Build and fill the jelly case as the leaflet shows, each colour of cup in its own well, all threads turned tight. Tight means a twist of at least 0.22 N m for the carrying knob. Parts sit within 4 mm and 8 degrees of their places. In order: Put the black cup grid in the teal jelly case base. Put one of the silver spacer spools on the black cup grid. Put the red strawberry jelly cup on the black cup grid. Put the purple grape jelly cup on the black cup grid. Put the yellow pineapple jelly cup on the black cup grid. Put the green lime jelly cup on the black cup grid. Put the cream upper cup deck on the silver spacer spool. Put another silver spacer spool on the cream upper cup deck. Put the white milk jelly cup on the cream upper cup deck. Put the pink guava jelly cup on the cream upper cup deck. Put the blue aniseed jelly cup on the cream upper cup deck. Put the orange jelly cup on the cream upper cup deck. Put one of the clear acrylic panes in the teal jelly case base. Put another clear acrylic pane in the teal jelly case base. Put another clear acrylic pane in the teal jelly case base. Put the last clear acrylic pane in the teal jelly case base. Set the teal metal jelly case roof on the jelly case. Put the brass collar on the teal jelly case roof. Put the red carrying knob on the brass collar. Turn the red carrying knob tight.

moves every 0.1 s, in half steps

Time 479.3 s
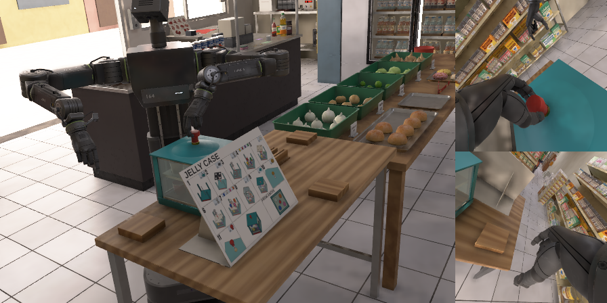C521 R383636575500600500556500417046t512499604i513579606m505536562r492533555l482533550e319581648 L462628616500600500560500580031t516482604i519438605m504439605r492467551l482467546e542584672

L500498504500542500500t499469488m500515495r500500498l500500498
L500498504500542500500
L500500504500542502500
L500500504498542502500t497469488r500499499l500499499
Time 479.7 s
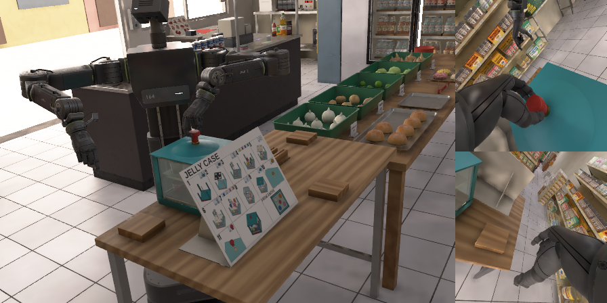C521 R383636575500600500556500417046t512499604i513579606m505536562r492533555l482533550e319581648 L462628616500600501577499563031t517482604i519438605m504439605r492467549l482466544e542584673

L500498504498542500500
L500498504500544500500t495469488r500499499l500499499
L500498504500542500500
L500500504500534500500
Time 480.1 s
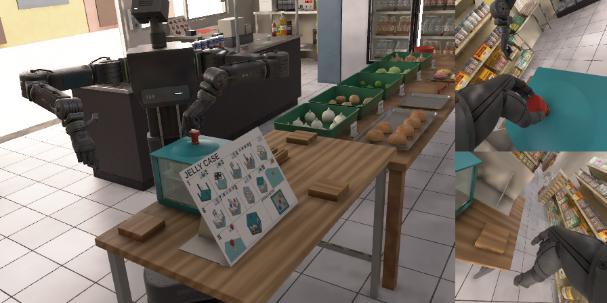C521 R382636575500600500556500417046t512499604i513579606m505536562r492533555l482533550e319581648 L462628616500600500590500543030t517482604i518438605m503439605r492466548l482465543e541585672

L500500504500526500500t493469488i500518495r499499499
L500498504500520500500
L500498504500518500500e494498492
L500498504500496500500t491469488r500499499
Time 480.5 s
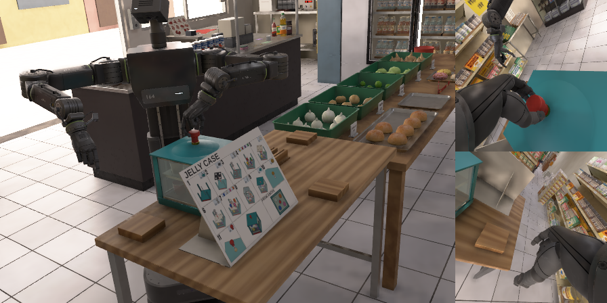C521 R382636575500600500556500417046t512499604i513579606m505536562r492533555l482533550e319581648 L462628616500600500595500531030t517482604i519438605m503440605r491465547l482465543e540586670

hold
hold
Lt491469488m502515494
hold
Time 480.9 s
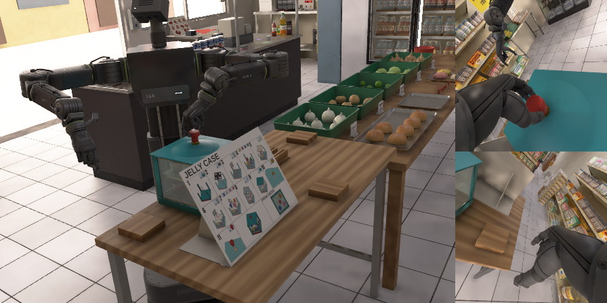C521 R382636575500600500556500417046t512499604i513579606m505536562r492533555l482533550e319581648 L462628616500600501593500536031t516482604i520438605m505439605r491464547l482465543e541585671

Lt495480494i500512497m501510496
Lt498495499i500503499m499503499
L500496504t500501500i500499500m499500500
Lt499501500i500499500m499499500
L502492504t499501500i500498500m500498500
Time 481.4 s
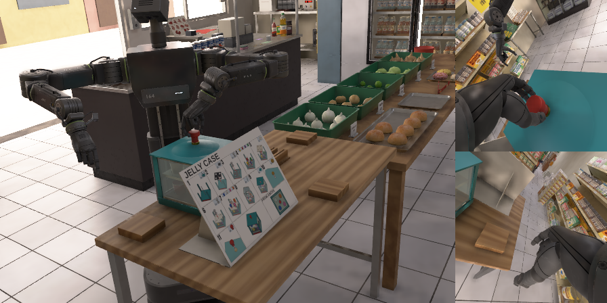C521 R382636575500600500556500417046t512499604i513579606m505536562r492533555l482533550e319581648 L462628616500600501594500535034t517484604i520436605m503438605r491464547l482465543e541585671

L502482504t499502500i500498500m500497500
L506472508t498507500i500494500m501493500r500500501l500500501
L515462523t498510500i500490500m501490500r500502505l501502502
L530458541t497508500i500493500m501493500r500501504l500502504
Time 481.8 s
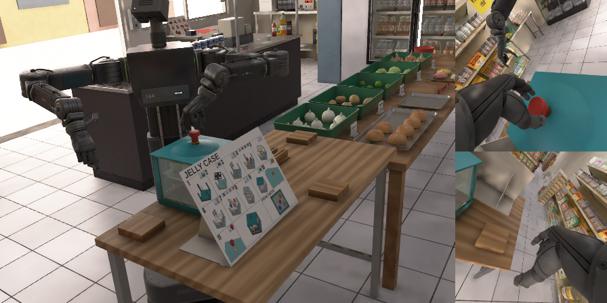C521 R382636575500600500556500417046t512499604i513579606m505536562r492533555l482533550e319581648 L463624617500600500594500535047t515490605i520430605m504431605r492465548l482466544e541584672

L545458564i500497500m501497500r500502504l500501503
L558462583r500501504l500500502
L566464593t499500500r500500504
L566468593l501500501
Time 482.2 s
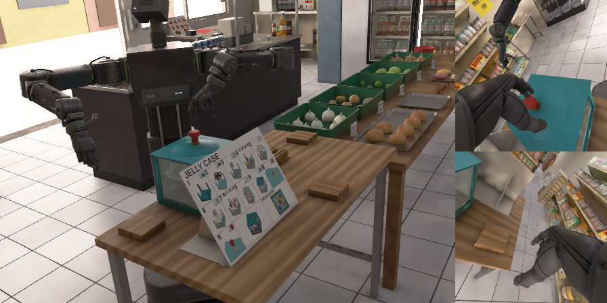C521 R382636575500600500556500417046t512499604i513579606m505536562r492533555l482533550e319581648 L472617629500600500594500535054t513494604i520427605m505428605r492467554l482467547e549582685

L558472583l500500501
L547478566r500500501l500500501
L528486541l500500501
Ll500500501
